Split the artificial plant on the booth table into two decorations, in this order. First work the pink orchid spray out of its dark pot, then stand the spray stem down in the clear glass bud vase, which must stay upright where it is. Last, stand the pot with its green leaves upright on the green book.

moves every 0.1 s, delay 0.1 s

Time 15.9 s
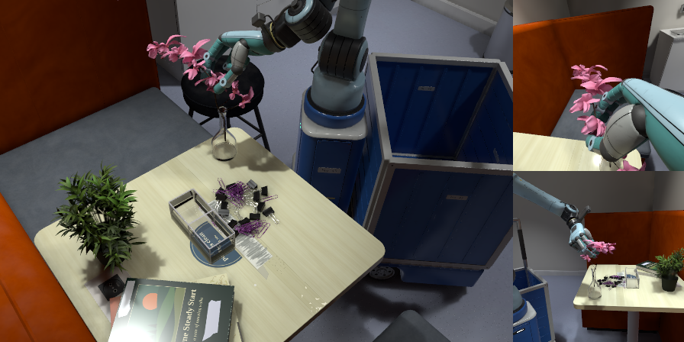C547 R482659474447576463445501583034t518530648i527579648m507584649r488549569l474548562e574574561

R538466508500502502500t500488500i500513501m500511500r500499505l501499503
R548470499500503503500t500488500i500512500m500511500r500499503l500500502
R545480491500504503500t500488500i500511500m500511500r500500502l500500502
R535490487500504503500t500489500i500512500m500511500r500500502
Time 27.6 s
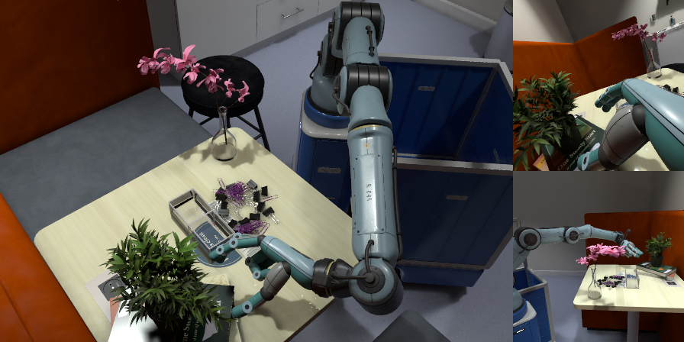C547 R495688361418552478465485593091t518501648i529610650m508610649r488547577l474546570e563651453

hold
hold
hold
hold
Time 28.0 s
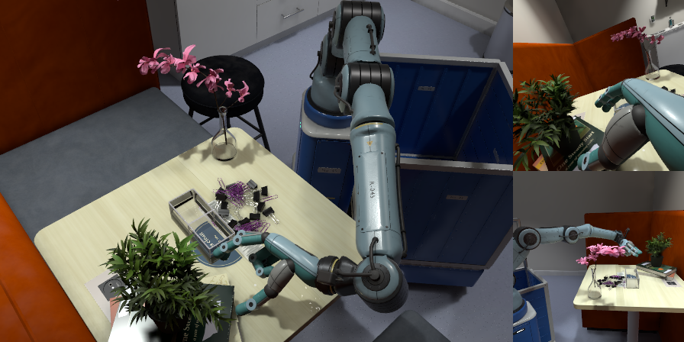C547 R496687361418552478466485593091t518501648i529610650m508610649r488548578l474546571e564650454

hold
hold
hold
hold
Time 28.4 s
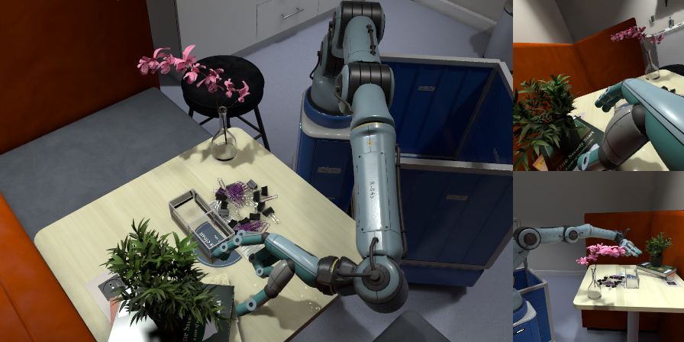C547 R496687361418552478466485593091t518501648i529610650m508610649r488548578l474546571e564650454

hold
hold
hold
hold
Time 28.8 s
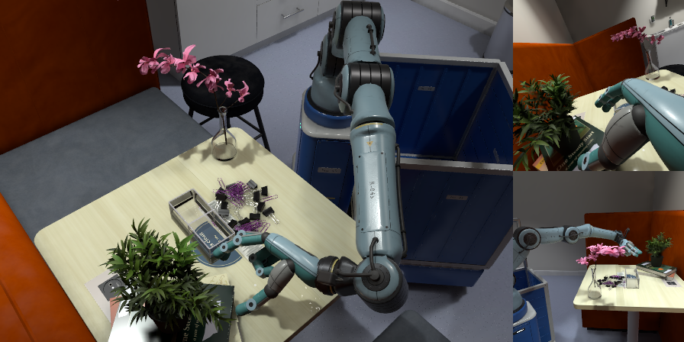C547 R496687361418552478466485593091t518501648i529610650m508610649r488548578l474546571e564650454

done
